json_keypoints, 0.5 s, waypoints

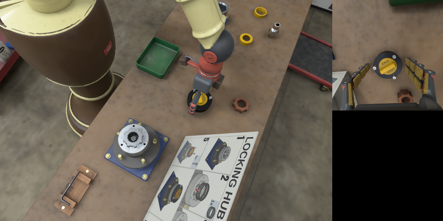R 624 -109 25, 0 -1 -100, 17 98 -1, 110. Camera 629 -487 726, -13 38 -91, 94 35 1
{"arm": {"points": [624.3, -107.6, 144.6, 613.0, -172.7, 25.1, 635.7, -44.5, 24.0]}}

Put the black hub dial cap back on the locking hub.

{"arm": {"points": [623.2, -107.4, 139.3, 615.5, -156.4, 19.5, 632.6, -59.6, 19.2]}}
